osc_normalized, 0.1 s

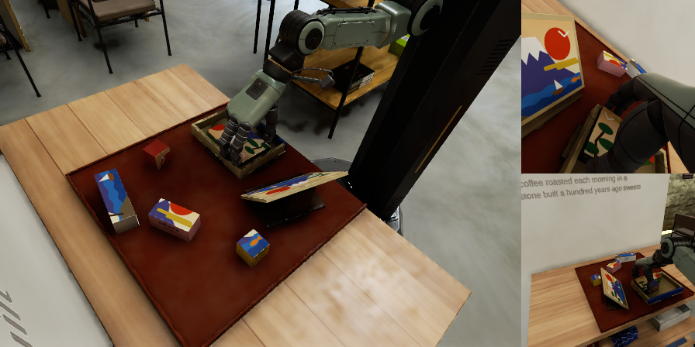R 486 162 61, 1 1 -100, 90 44 2, 84, tips 20 4 149, 31 107 150, 8 108 150, -13 52 67. Base. Camera 667 674 591, -26 -61 -75, -96 28 10

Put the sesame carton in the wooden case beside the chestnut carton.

[0.010, -0.003, 0.058, -0.015, -0.006, 0.007, -0.47, 0.000, -0.006, 0.000, 0.000, 0.007, 0.000, 0.000, 0.000, 0.000, 0.000, 0.000, 0.000, 0.000, 0.000, 0.000]
